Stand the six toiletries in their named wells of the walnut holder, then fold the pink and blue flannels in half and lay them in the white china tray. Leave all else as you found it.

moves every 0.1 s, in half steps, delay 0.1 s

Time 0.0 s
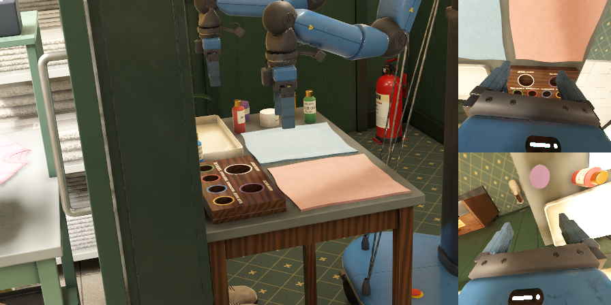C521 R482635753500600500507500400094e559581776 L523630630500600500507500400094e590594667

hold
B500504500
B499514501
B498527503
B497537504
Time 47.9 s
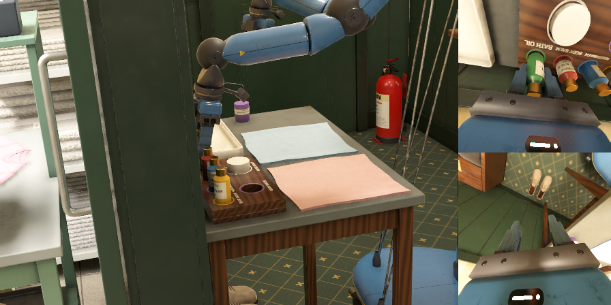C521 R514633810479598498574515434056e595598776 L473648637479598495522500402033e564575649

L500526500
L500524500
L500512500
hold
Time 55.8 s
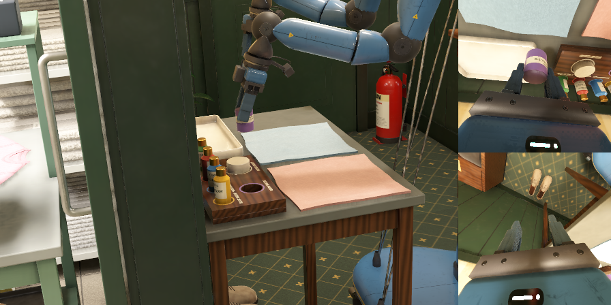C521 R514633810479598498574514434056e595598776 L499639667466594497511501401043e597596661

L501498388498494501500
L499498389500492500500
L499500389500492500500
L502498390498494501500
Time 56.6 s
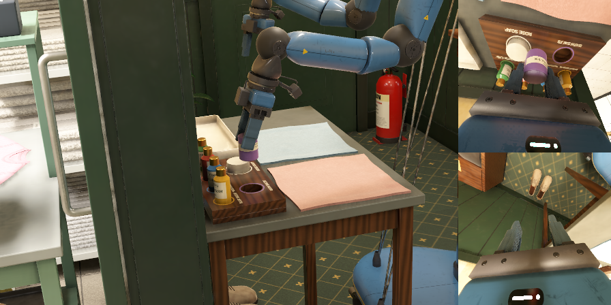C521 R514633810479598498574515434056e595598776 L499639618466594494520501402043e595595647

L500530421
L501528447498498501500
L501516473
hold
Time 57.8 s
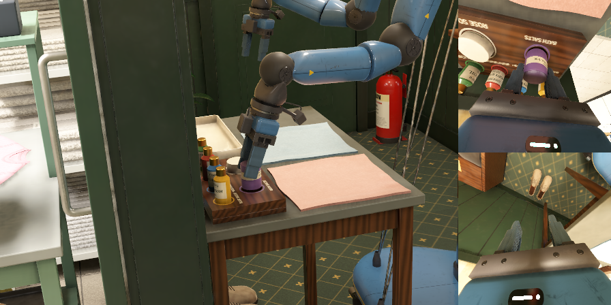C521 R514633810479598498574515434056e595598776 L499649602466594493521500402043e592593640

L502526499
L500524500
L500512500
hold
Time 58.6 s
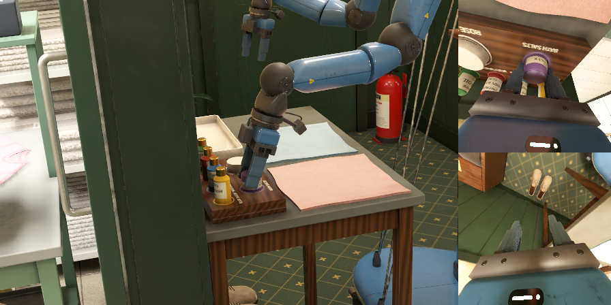C521 R514633810479598498574515434056e595598776 L499655602466594492521500402043e591593640

hold
L500498500
hold
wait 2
R506502473502496499500 L502476499500502500500
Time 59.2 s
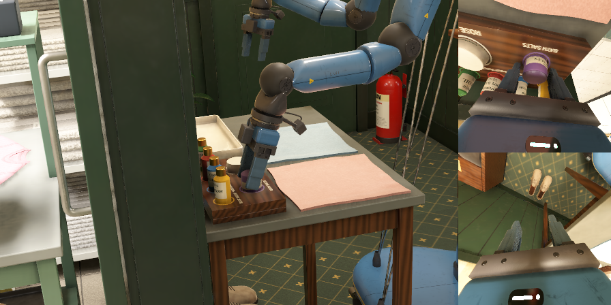C521 R514633810479598498574515434056e595598776 L499655602467594492521500402057e591593640

R511506445502490499500 L504454500500504500500
R515508421502486499500 L515450500499512498500
R519510404501484497500 L527460497498520495500
R520512397502484495500 L533476496497526493500
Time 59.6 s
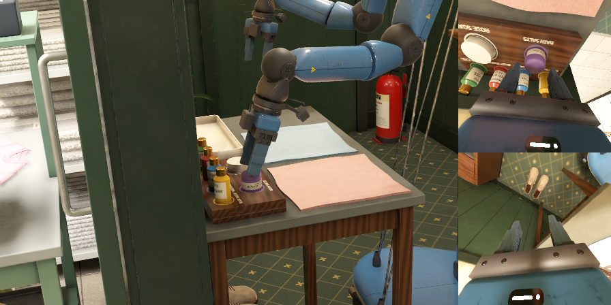C521 R517635796480598498579515440056e599600772 L501646602467594494515499401057e592593640

R519514395503484497500 L533490496498530495500
R517512396501484497500 L533500496498530495500
R518512398500484496500 L536506497495530493500
R520512397500482496500 L539508498495530493500
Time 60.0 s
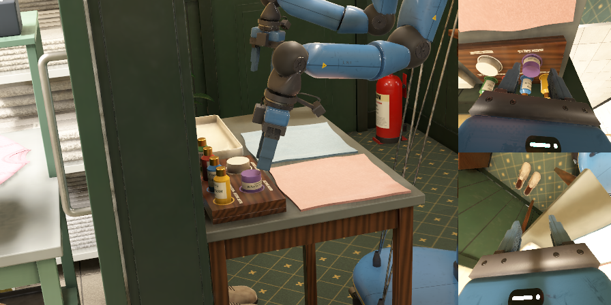C521 R521638773484599498586513451056e607601766 L509644601471596498492496400057e596595640

R519514395501482497500 L538508496495530493500
R519512395501484497500 L536508497497532493500
R519512395500484496500 L536506497497532493500
R517512396500482496500 L538506496495530493500
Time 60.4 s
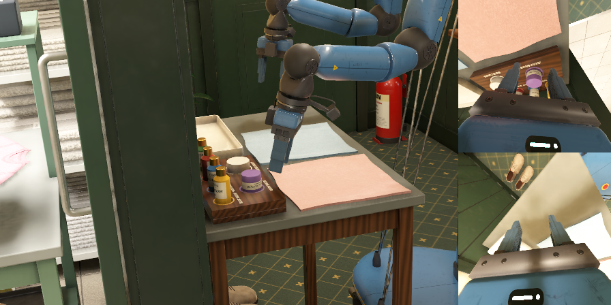C521 R525641750486599498592512462056e610602763 L517646601476597502468494405057e600596640

R517512396500482496500 L538508496495530493500
R517512396498484496500 L537510495497530493500
R519514395498484496500 L537508495497530493500
R519512395501482497500 L538508496495530493500
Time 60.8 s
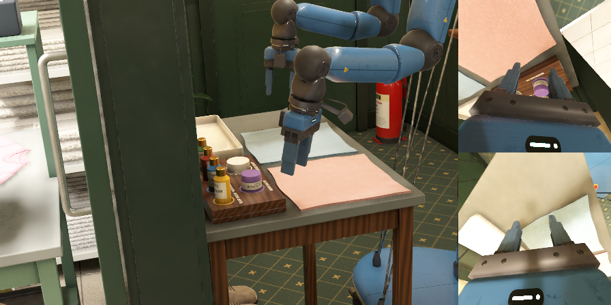C521 R529644727490599497596509475056e608601760 L525648600481598504447493416057e603597641

R517512396501482497500 L538508496495530493500
R517510396500484496500 L538506496497530493500
R517512396500484496500 L535506495495530493500
R517512396500482496500 L535508495495530493500
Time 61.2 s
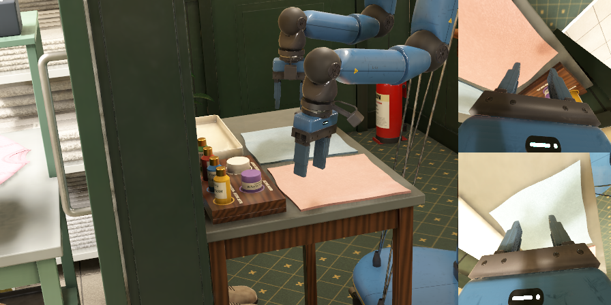C521 R534647704493600498599507488056e603600753 L534649599487599504428493431057e606598642

R519512395500482496500 L537508495497530493500
R519510395501484497500 L537508495497530493500
R517510396501484497500 L538508496495530493500
R517510396500484496500 L538508496495530493500
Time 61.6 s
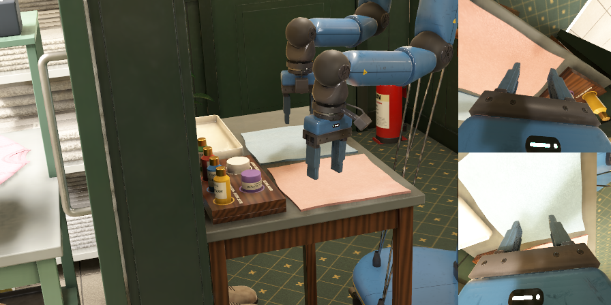C521 R538649681495600499600505501056e596596742 L542651598493600503414495449057e610599643

R517510396500484496500 L537506495497530493500
R518510398501484497500 L537506495497530493500
R518510402501484497500 L533506494496528495500
R515508421501486497500 L524506496497522497500
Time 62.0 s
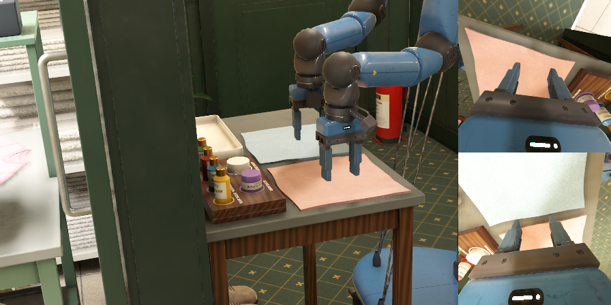C521 R542652658498600500599502513056e590588725 L550653597498600501404499471057e613600645

R510504443499490498500 L519504498498514496500
R504502470 L511502500498508496500
L504500500
hold
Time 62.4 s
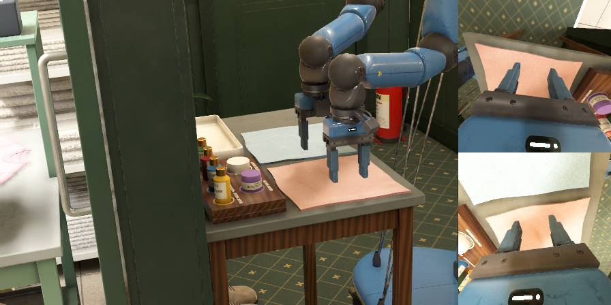C521 R544653648499600500598501519056e586580714 L553654596500600500402500481057e615600646

R498498501
hold
hold
R502528504500498500500 L504526498
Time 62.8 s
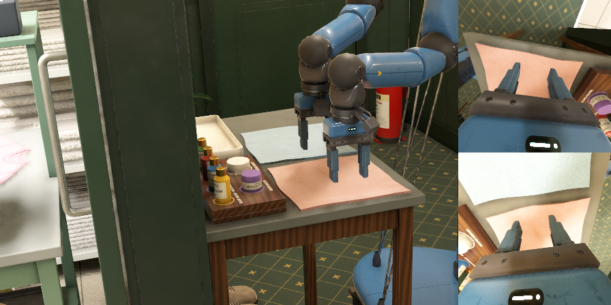C521 R544653648499600500598501519056e586580714 L554654596500600500402500480057e615600646

R501554508 L508552499
R501554506499498498500 L507554501500498500500
R499540503499498498494 L503542501501498502494
R501524502 L503524501
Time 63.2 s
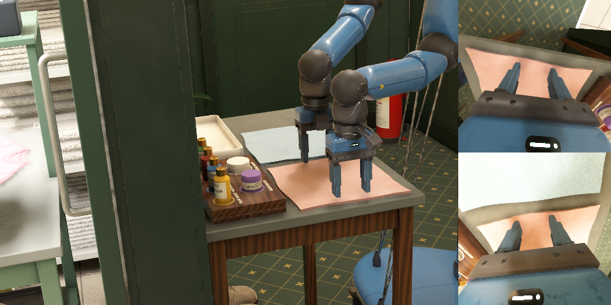C521 R544663649500600500598500521056e585578713 L555663596500600500402500480057e616601647

R500508500501500502479 L503508501498500501478
R500506500 L501504502
R503506501500500500490 L500506500500500500490
R500506500499500498490 L498504501502500499490
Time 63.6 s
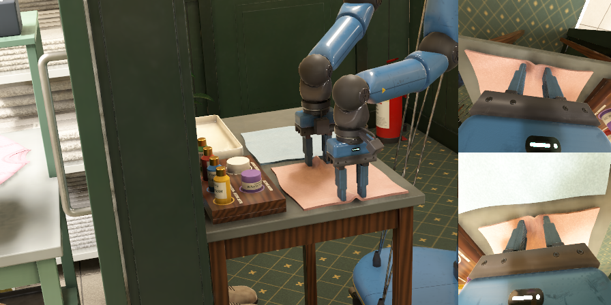C521 R544665649499600500598501521031e584577711 L555665596500600500402500480029e616601647

R500504500500500500490 L497504499500500500490
R501504502500500500490 L499502498500500500490
R501502502502500499490 L500500500500500500490
R501502502502500499491 L500502500500500500492
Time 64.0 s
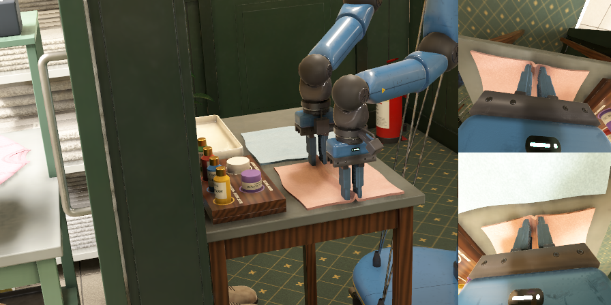C521 R544665649500600500598500521012e584577711 L555665596500600500402500479010e616601647

R501504502500500500494 L500502500500500500495
hold
R501502502
hold
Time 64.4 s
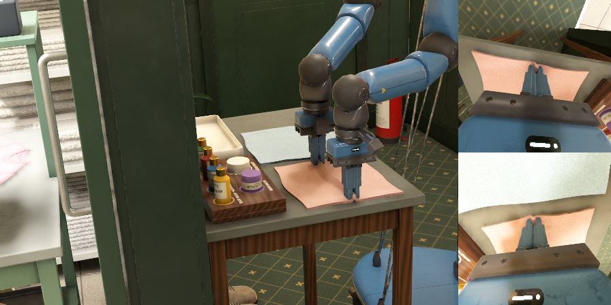C521 R544665649500600500598500520005e584577711 L555665596500600500402499479005e616601647

R501498502 L500498500
R501474502501500502490 L500474500
R500446500500500504500 L498444501499500503500
R500420500500500504500 L498418501498500505500
